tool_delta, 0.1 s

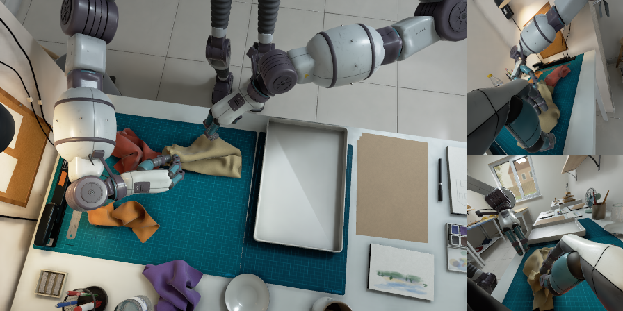R -176 957 277, 24 70 67, 95 -2 -32, 0, tips 22 51 151, 30 70 154, 6 69 153. L -22 956 386, -13 99 -6, 83 14 55, 53, tips 21 -21 153, 30 -94 155, 6 -95 155. Base. Camera 1038, 1 96 29, 100 -1 0

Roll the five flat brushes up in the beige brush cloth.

R500500500500500500501t501505498i500494498m500499499 L504483507493499515499t500499500i500500500m500501500 B500500500
